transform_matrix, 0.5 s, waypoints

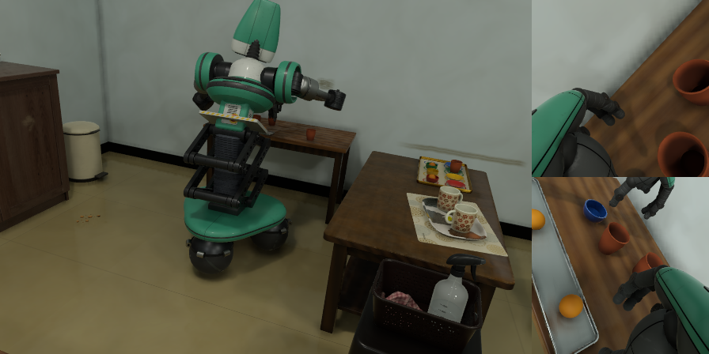R 558 -15 600, 0 0 -100, 82 58 0, 52, tips 15 13 124, 24 80 125, 6 81 125, -10 40 66, -21 39 60. L 727 173 599, 1 1 -100, -97 24 -1, 79, tips 15 0 124, 24 -94 125, 6 -94 125, -10 -40 66, -21 -39 60. Base. Camera -1714 -706 1183, 88 27 -38, 33 -94 8
right matrix: -0.578 0.816 0.001 0.558 0.816 0.578 0.000 -0.015 0.000 0.001 -1.000 0.600; gripper: 0.052; thumb: 0.015 0.013 0.124; index: 0.024 0.080 0.125; middle: 0.006 0.081 0.125; ring: -0.010 0.040 0.066; little: -0.021 0.039 0.060
left matrix: -0.237 -0.971 0.011 0.727 -0.971 0.237 0.010 0.173 -0.012 -0.009 -1.000 0.599; gripper: 0.079; thumb: 0.015 0.000 0.124; index: 0.024 -0.094 0.125; middle: 0.006 -0.094 0.125; ring: -0.010 -0.040 0.066; little: -0.021 -0.039 0.060
base: 0.000 0.000 0.000

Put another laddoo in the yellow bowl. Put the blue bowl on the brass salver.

right matrix: -0.578 0.816 0.001 0.558 0.816 0.578 0.004 -0.017 0.002 0.003 -1.000 0.600; index: 0.023 0.080 0.125
left matrix: -0.237 -0.971 0.011 0.728 -0.971 0.237 0.014 0.172 -0.016 -0.007 -1.000 0.600; thumb: 0.015 0.001 0.124; ring: -0.010 -0.040 0.065; little: -0.021 -0.039 0.058
base: -0.009 0.020 0.045
